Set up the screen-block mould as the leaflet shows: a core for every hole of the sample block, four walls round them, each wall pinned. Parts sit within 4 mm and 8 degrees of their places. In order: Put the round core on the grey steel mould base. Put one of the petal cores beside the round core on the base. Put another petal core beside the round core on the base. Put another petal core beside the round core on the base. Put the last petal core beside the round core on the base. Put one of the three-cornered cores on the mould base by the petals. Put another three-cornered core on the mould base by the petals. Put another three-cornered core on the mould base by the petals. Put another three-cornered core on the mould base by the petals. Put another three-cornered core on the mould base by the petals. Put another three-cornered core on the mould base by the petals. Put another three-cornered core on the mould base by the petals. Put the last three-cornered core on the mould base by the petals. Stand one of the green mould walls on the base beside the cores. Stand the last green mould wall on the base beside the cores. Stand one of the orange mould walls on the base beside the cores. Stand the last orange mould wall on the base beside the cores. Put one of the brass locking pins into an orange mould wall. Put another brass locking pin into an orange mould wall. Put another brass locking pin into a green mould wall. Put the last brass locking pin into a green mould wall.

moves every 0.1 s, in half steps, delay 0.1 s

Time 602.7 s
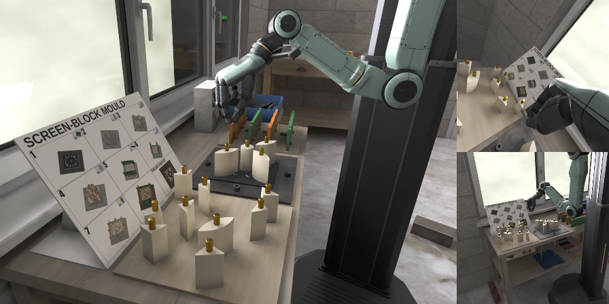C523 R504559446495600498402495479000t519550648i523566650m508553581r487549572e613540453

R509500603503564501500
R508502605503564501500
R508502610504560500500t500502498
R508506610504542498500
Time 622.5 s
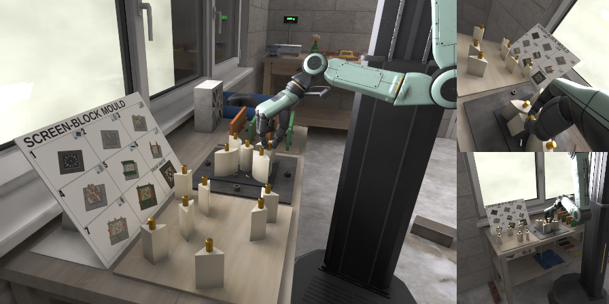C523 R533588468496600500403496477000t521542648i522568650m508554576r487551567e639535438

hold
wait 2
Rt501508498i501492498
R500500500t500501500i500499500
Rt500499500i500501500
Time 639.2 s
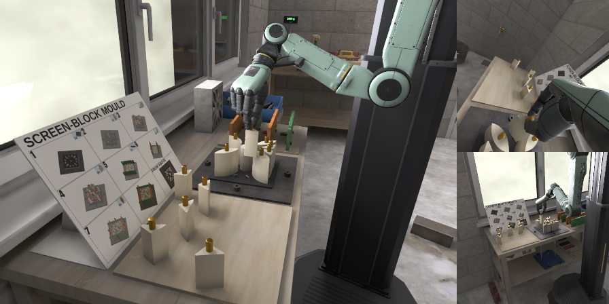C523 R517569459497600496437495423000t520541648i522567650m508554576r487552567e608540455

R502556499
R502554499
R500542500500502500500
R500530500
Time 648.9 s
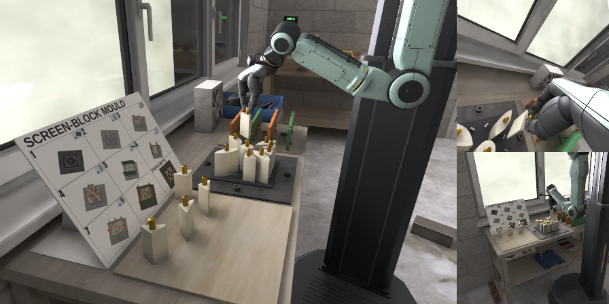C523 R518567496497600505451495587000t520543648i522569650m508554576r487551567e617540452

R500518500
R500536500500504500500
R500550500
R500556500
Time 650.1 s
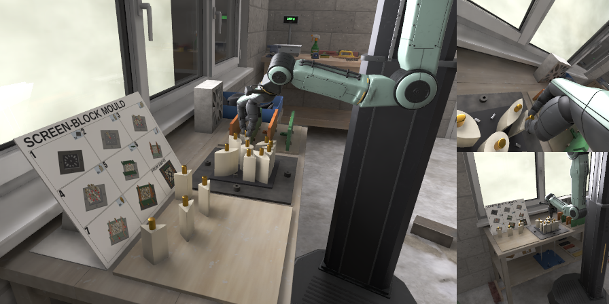C523 R518588496498600505453495588000t520543648i522569650m508554576r487552568e621539451

hold
hold
R500500500t502512497i502488496
R500502500t501504499i501496499
Rt500499500i500501500
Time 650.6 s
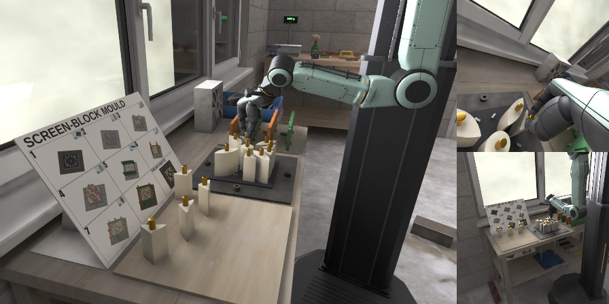C523 R518588496497600505453495588000t520542648i522569650m508554576r487552568e621539451

R500498500
R500484500
R499468498t500500499i500501500
R495452489500498500500t500497500i499503500
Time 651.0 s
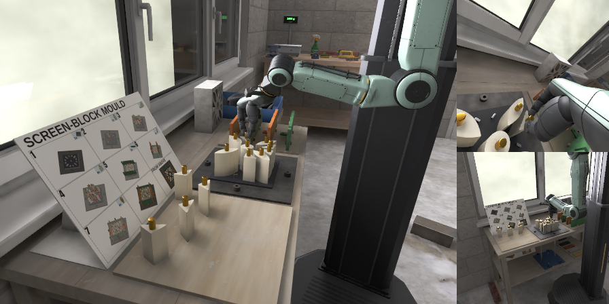C523 R518587496497600505453495588002t520541648i522570650m508554576r487552568e621539451

R491446473499490498500t500496500i499505500m500500502r500499502
R478458442499474498500i499505500m500499506r500498506
R465476413500460500500t500498501m500499505r500497508
R457492390500448500500m499499508r500498508
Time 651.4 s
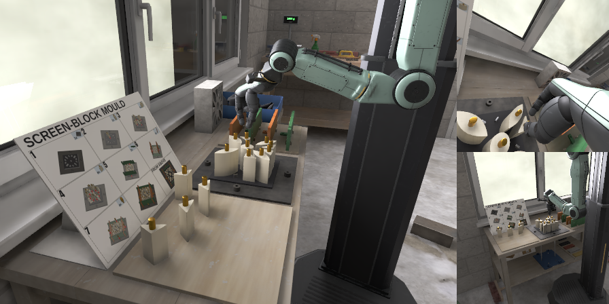C523 R515577489497600504445495584007t520538648i521575650m509553578r487550570e620539452

R455500378499440498500m499500505r500499506
R450504373497436499500t500499500m500501505
R450506373496436500500m500500503
R452506373496436500500m500500503
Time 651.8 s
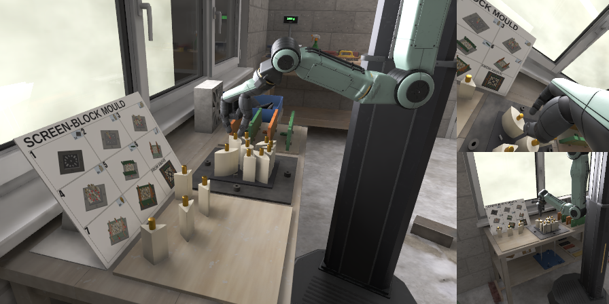C523 R505576464497600504415495553009t520536649i521577650m508553586r487548579e619539453

R450504373497436499500m500500502
R452504377497438499500m500500502
R454504383496440502500
R462504401496450502500r500500501
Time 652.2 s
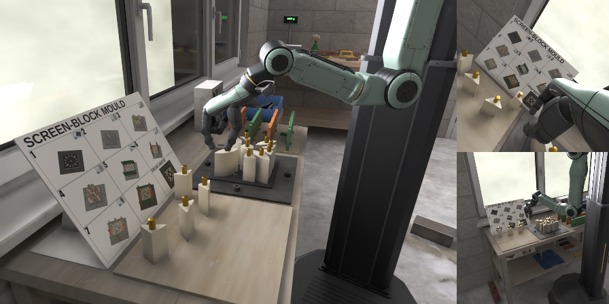C523 R494577436497600502400497508010t520536649i521577650m508553589r487548579e609540452

R469502422496460500500
R479500446496472500500
R487500469498484501500
R495502487
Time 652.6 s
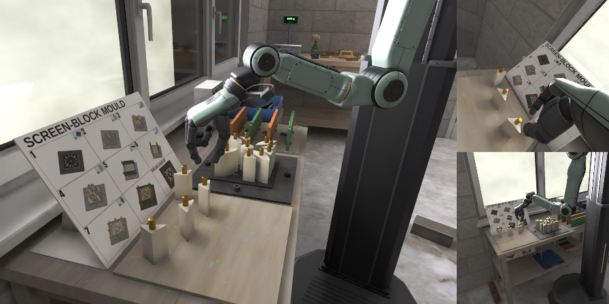C523 R487578418497600500403497477010t520536649i521577650m508552589r487548580e599539449

R498500496498498501500
hold
R500500500
R500502500
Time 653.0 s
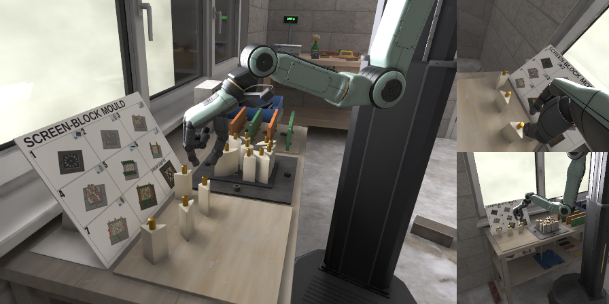C523 R487578416496600500403496474010t520536649i521577650m508552589r487548580e598539449

R500512500
R500526500
R500542500
R500552500t500502500i500498500
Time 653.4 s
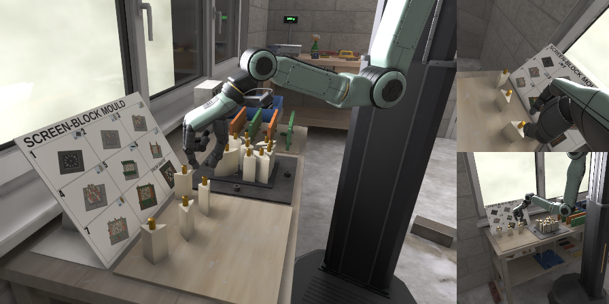C523 R486581416496600499403496474010t520536649i521577650m508552589r487548580e599539449

R503542501t500505500i500495500
R503526501i500495500
R500512500t500505500i501494500
Rt500504500i501494500
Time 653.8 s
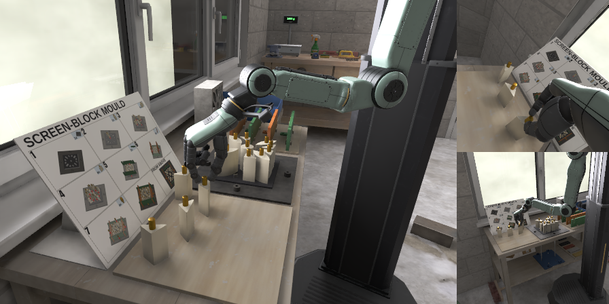C523 R487589416496600499403496474004t520539649i521573650m508552589r487548580e600539450

Rt500499500i501494500
Rt500506498i501494498m500500499r500500499
Rt501513495i502489495m500500496r500500496
Rt502520493i503485493
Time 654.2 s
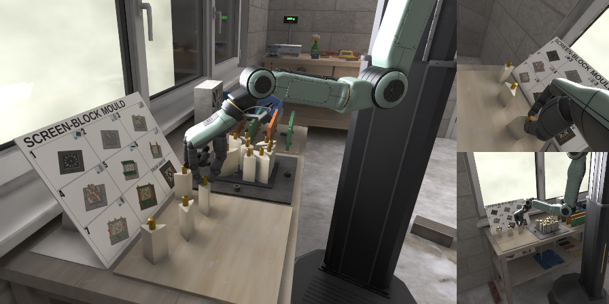C523 R486590416496600499403496474001t520540649i522568651m508552589r487548580e600539450

Rt502518494m500500496r500500496
Ri502483494m500500496r500500497
Rt502516495m500500496r500500497
Rm500500496r500500497
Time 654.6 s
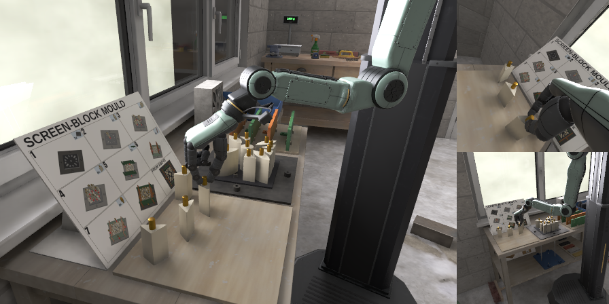C523 R487590416496600499403496474000t519543648i522569650m508553584r487548575e600539450

Rm500500496r500501497
hold
R500498500t503517495i503484494m500500497r500501497
R500488500
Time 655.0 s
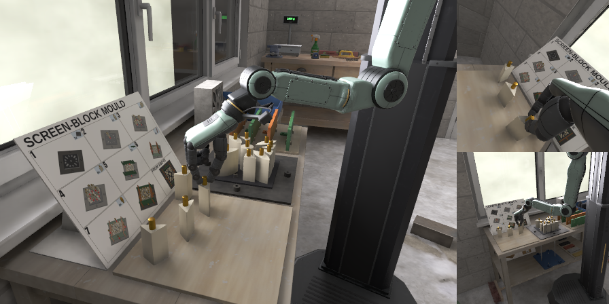C523 R487590416496600499403496474000t519542648i522568650m508553579r487549571e600539450

R500472500m500501498r500501498
R500446500
R500422500m500501499r500502499
R500408500
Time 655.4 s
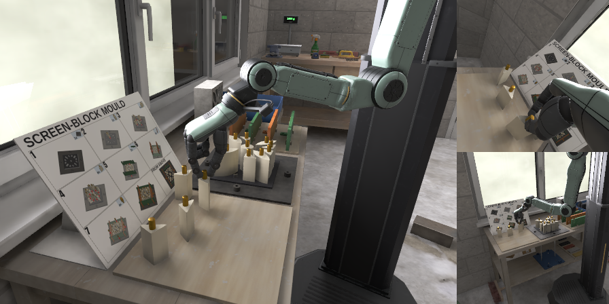C523 R487584416496600499403496474000t520543648i522569650m508554577r487550569e600539450

R501406502499500498500
R503420518499502498500
R506440539499510498500
R511462561500528500500
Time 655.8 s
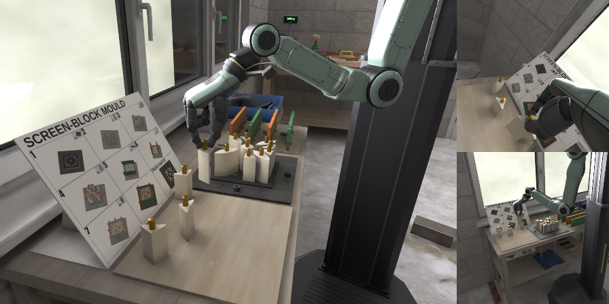C523 R487565418496600499403496475000t520543648i522569650m508554576r487552568e596538449

R516480578500546500500
R518492588500556500500
R517496591502560499500
R518500592502562499500
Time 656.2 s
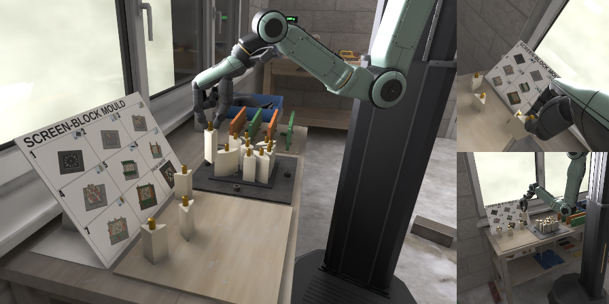C523 R490559434495600499400495505000t520543648i522569650m508554576r487552568e600539451

R518500594503564501500
R518500594503562501500
R518500594503560501500
R519506596502546499500
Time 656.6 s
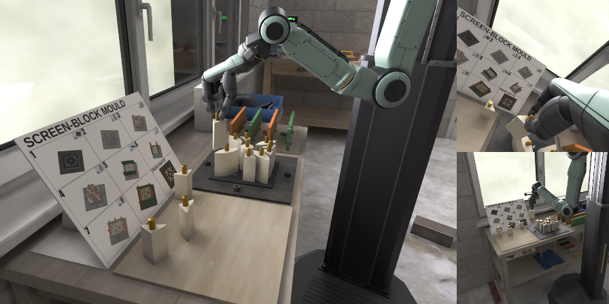C523 R494559454495600501413495550000t520543648i522569650m508554576r487552568e603539452

R517510595504528498500
R516522578504514498500
R513532555
R506530530
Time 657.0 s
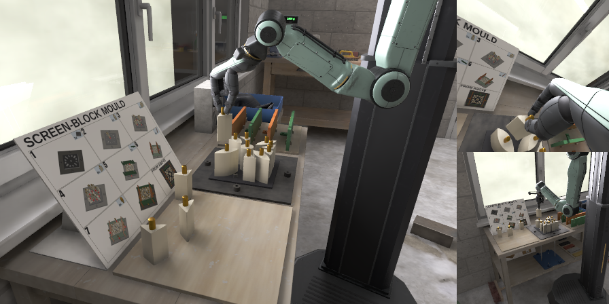C523 R498562474496600503428495569000t520543648i522569650m508554576r487552568e604539453

R502522510
R501512502t504516495
hold
hold
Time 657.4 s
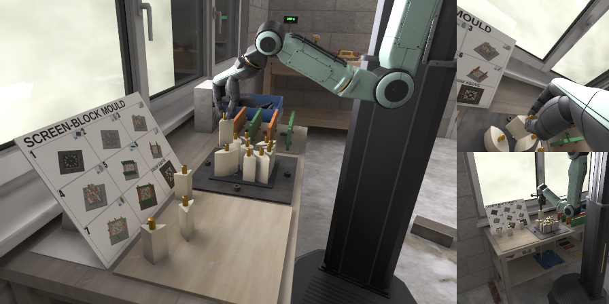C523 R499567478496600504428495569000t520543648i522569650m508554576r487552568e607540453

R500500500
R500502500
R500508500
R500518500499500498500
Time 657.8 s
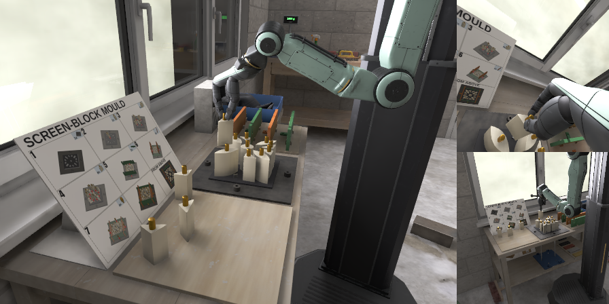C523 R499567478496600504428495569000t521542648i522568650m508554576r487552568e607540453

R500534500
R500550500499500498500
R500556500
R500552500
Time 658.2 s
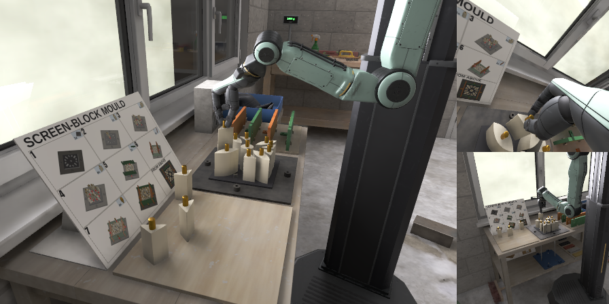C523 R499575478498600503428496569000t521542648i522568650m508554576r487552568e608540453

R502540499
R502530499
R500524500
R501520502
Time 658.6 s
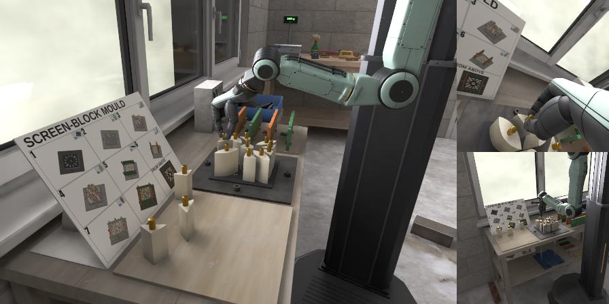C523 R499584478498600503428496569000t521542648i522568650m508554576r487552568e610540453

R500516500
R502514499t501517494
hold
hold
